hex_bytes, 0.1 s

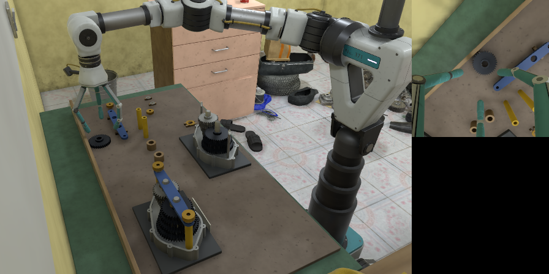R -323 612 938, 0 100 0, 71 0 70, 81, tips 0 -47 200, 40 23 199, -40 24 199. Base. Camera 1563, 1 57 82, 100 -1 0

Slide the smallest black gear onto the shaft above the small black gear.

8238068128027FF73588B800800800800800800800800800800800800
